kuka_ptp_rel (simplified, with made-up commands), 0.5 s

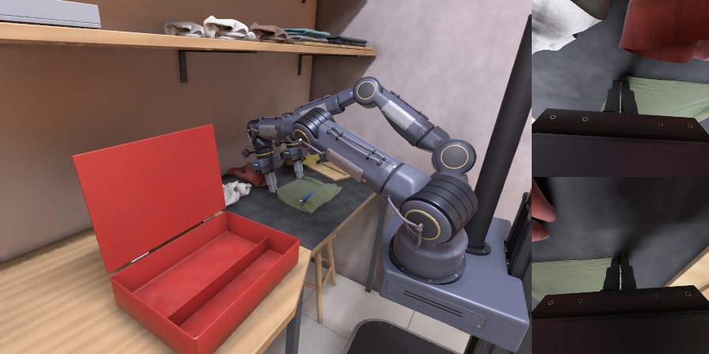R joints -4 60 -5 56 -13 83 13, 567 -185 17, -30 4 -95, -10 -100 -1, 3. L joints -18 78 8 33 -20 95 21, 581 -4 19, -31 2 -95, -10 -100 1, 3. Torso joints 441. Base. Camera 57 845 471, 51 -77 -38, -83 -56 2

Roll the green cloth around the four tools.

R: PTP_REL {A1 -0.47, A2 -3.21, A3 -0.24, A4 2.51, A5 -0.15, A6 0.79, A7 0.01}
R: GRIP(35.6)
L: PTP_REL {A1 0.00, A2 -0.04, A3 -0.01, A4 0.07, A5 0.01, A6 -0.04, A7 0.01}
L: GRIP(3.7)
